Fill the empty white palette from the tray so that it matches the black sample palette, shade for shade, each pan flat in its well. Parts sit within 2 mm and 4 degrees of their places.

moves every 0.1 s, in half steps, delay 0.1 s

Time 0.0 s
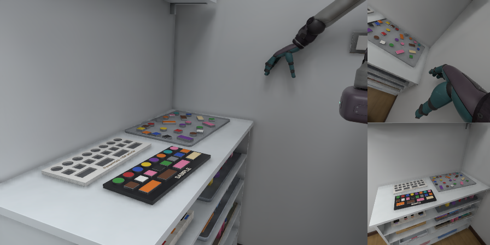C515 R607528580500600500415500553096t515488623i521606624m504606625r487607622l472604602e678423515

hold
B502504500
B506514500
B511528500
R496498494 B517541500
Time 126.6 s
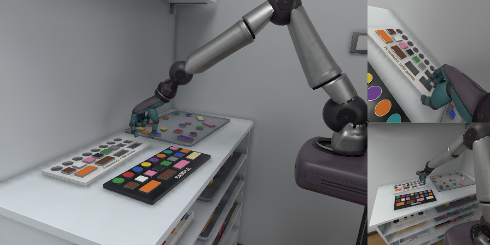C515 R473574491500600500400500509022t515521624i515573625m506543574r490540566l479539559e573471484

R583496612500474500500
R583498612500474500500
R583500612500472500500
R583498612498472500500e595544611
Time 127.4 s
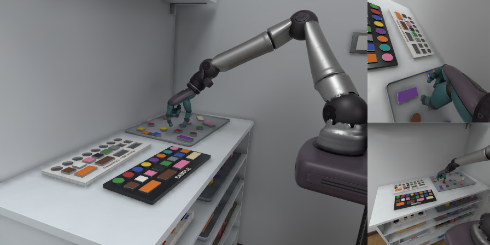C515 R500574528500600500402500478022t515521624i515573625m506543574r490540566l479539559e604482519

R581500610500474500500
R581498610500474500500
R583500608500474498500
R583504608500472498500
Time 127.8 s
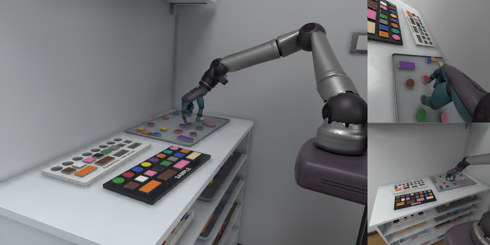C515 R514574546500600500407500463022t515521624i515573625m506543574r490540566l479539559e615491528

R581510606500472498500
R574518598500474500500
R565526587500474500500
R552528566500478500500
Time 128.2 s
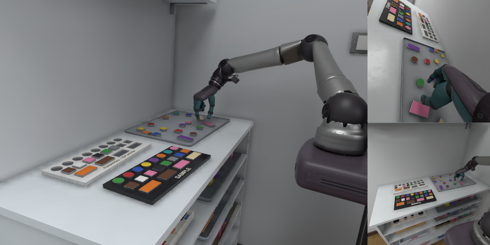C515 R527577563500600500414500449022t515521624i515573625m506543574r490540566l479539559e620501534

R538524547500484500500
R522514524
R509506509500496498500
hold
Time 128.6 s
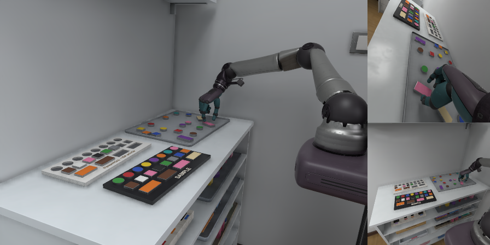C515 R532580570500600500418499443022t515521624i515573625m506543574r490540566l479539559e620506536

hold
hold
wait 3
R500498496
hold
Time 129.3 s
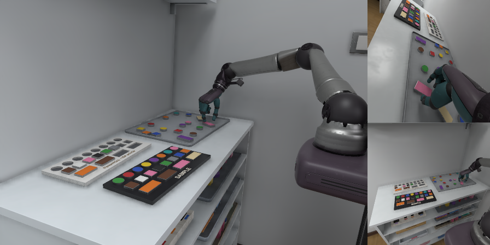C515 R532580570500600499418500442022t515521624i515573625m506543574r490540566l479539559e619506536

R500498496
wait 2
R500508498
R500518498
R500524498
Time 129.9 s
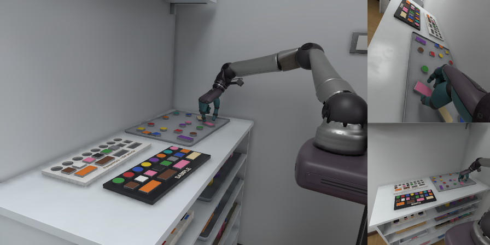C515 R531581570500600499418500443022t515521624i515573625m506543574r490540566l479539559e619507537

R500520498t500505500i500496500
R500512498
R502508498
Rt500504500i500496500
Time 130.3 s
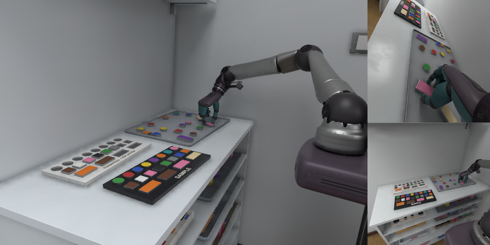C515 R531584570500600499418500443017t515525624i516570625m506543574r490540566l479539559e619508537

hold
R500498498t499503500i499496500
Rt500501500i500499500
Rt500505499i500495499m500500499r500500499l500501499
Rt501509498i501491498m500500497r500500497l501500498
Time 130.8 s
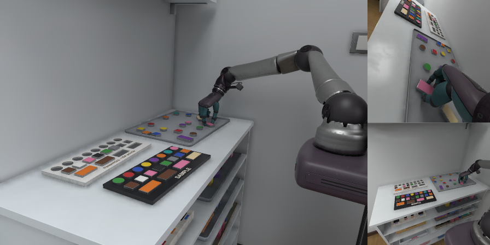C515 R531584569500600499418500443013t515527624i515567625m506543573r490540565l479539559e619508537

Rt501511497i501489497l501500497
Rt501512497i502488497m500500497r500500497l501501497
R502488498m500500497r500500497l501500497
R502472498m500500497r500500497l500500498
R493456487500504502500i501489497m500500497r500500497l500500498
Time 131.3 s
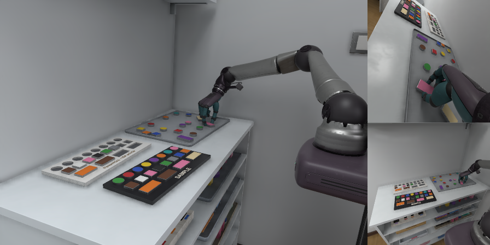C515 R531584569500600499418500443012t515528624i516566625m506544569r490540561l479539555e619508537

R477452468500510502500
R455456441500518500500m500500497r500501497l500501498e500456478
R435466417502524500500
R421476398500528500500m500500497l500501498
